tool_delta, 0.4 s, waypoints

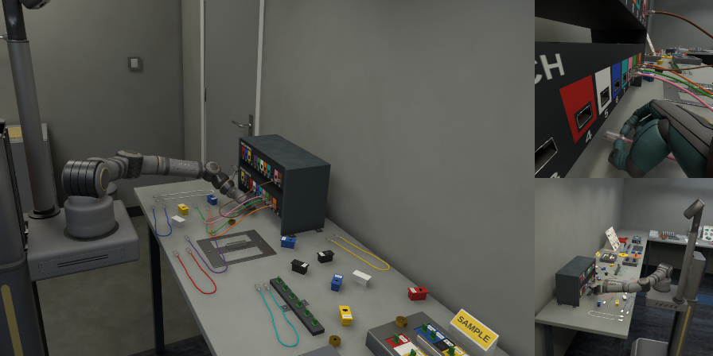R -19 697 1470, 62 73 28, 42 0 -91, 2, tips 16 28 91, 16 48 92, 6 37 54. Base. Camera 706, 2 36 93, 100 -5 0

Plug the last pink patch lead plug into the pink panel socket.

R543546413487520507498t500507496i501493496m500500499 B500500500
